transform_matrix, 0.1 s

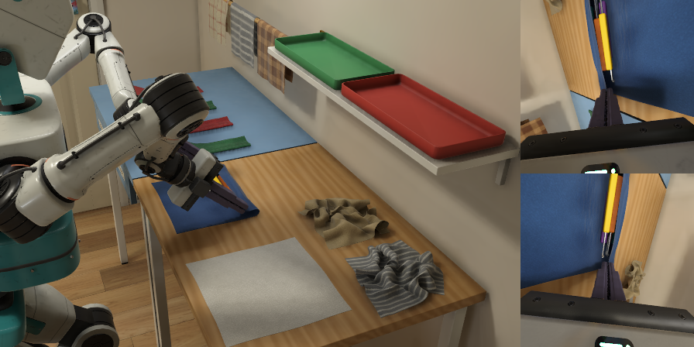R 502 -70 810, 74 0 -67, 67 0 74, 2. L 503 147 810, 74 0 -67, -67 0 -74, 2. Base. Camera 96 -1138 1554, 34 80 -50, 92 -39 0
right matrix: 0.006 0.669 0.743 0.502 1.000 -0.004 -0.005 -0.070 0.000 0.743 -0.669 0.810; gripper: 0.002
left matrix: -0.003 -0.667 0.745 0.503 -1.000 0.004 0.000 0.147 -0.003 -0.745 -0.667 0.810; gripper: 0.002
base: 0.000 0.000 0.000

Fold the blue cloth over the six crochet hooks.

right matrix: 0.006 0.662 0.749 0.501 1.000 -0.007 -0.002 -0.070 0.003 0.749 -0.662 0.813; gripper: 0.012
left matrix: 0.006 -0.667 0.745 0.501 -1.000 -0.001 0.006 0.147 -0.003 -0.745 -0.667 0.812; gripper: 0.012
